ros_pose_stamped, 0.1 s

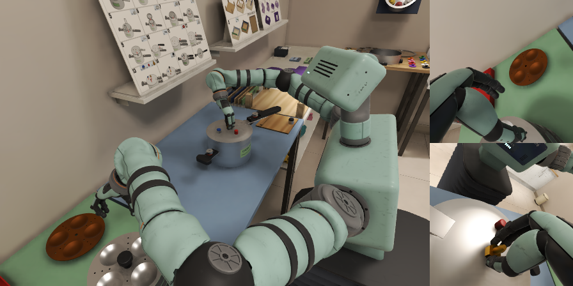R 535 -194 155, -1 0 -100, -74 67 1, 14, tips 12 25 104, 20 51 105, 5 51 105. L 543 385 216, 0 0 -100, -91 -41 0, 59, tips 12 -4 104, 18 -75 105, 3 -76 105. Base. Camera 113 611 685, 44 -70 -56, -87 -49 -5
right_pose: {position: {x: 0.5355, y: -0.1944, z: 0.1546}, orientation: {x: 0.404, y: -0.915, z: -0.004, w: 0.004}}
right_gripper: {position: 0.0136}
right_thumb: {thumb_x: 0.0117, thumb_y: 0.0246, thumb_z: 0.1041}
right_index: {index_x: 0.0205, index_y: 0.0510, index_z: 0.1054}
right_middle: {middle_x: 0.0055, middle_y: 0.0506, middle_z: 0.1049}
left_pose: {position: {x: 0.5430, y: 0.3853, z: 0.2163}, orientation: {x: 0.841, y: -0.541, z: 0.000, w: 0.000}}
left_gripper: {position: 0.0592}
left_thumb: {thumb_x: 0.0125, thumb_y: -0.0037, thumb_z: 0.1041}
left_index: {index_x: 0.0180, index_y: -0.0755, index_z: 0.1053}
left_middle: {middle_x: 0.0033, middle_y: -0.0756, middle_z: 0.1050}
base: {forward: 0.0000, left: 0.0000, turn_left: 0.000}

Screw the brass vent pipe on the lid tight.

right_pose: {position: {x: 0.5348, y: -0.1963, z: 0.1538}, orientation: {x: 0.267, y: -0.964, z: -0.002, w: 0.003}}
right_gripper: {position: 0.0003}
right_thumb: {thumb_x: 0.0177, thumb_y: 0.0538, thumb_z: 0.0908}
right_index: {index_x: 0.0174, index_y: 0.0341, index_z: 0.0981}
right_middle: {middle_x: 0.0039, middle_y: 0.0346, middle_z: 0.0969}
left_pose: {position: {x: 0.5424, y: 0.3847, z: 0.2168}, orientation: {x: 0.841, y: -0.541, z: -0.001, w: -0.001}}
left_gripper: {position: 0.0593}
left_thumb: {thumb_x: 0.0124, thumb_y: -0.0034, thumb_z: 0.1041}
left_index: {index_x: 0.0179, index_y: -0.0756, index_z: 0.1053}
left_middle: {middle_x: 0.0033, middle_y: -0.0758, middle_z: 0.1050}
base: {forward: -0.0001, left: 0.0000, turn_left: 0.000}
